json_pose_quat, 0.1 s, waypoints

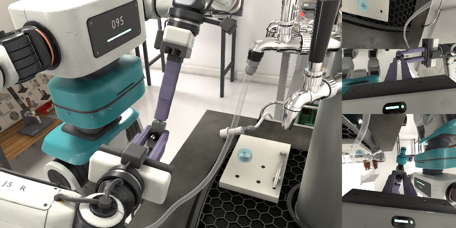R 363 -193 1054, -26 95 -18, -95 -22 22, 26. L 367 -168 1093, -10 -44 -89, 36 -85 38, 13. Base. Camera 652 -597 1417, -44 72 -54, 87 48 -7
{"right": {"position": [0.363, -0.193, 1.054], "rotation": [0.327, -0.554, 0.531, 0.551], "gripper": 0.026}, "left": {"position": [0.367, -0.168, 1.093], "rotation": [0.216, 0.958, 0.166, -0.090], "gripper": 0.013}, "base": [0.000, 0.000, 0.000]}

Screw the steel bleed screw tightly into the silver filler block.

{"right": {"position": [0.364, -0.193, 1.053], "rotation": [0.328, -0.556, 0.530, 0.549], "gripper": 0.000}, "left": {"position": [0.367, -0.168, 1.094], "rotation": [0.233, 0.970, -0.053, -0.041], "gripper": 0.000}}
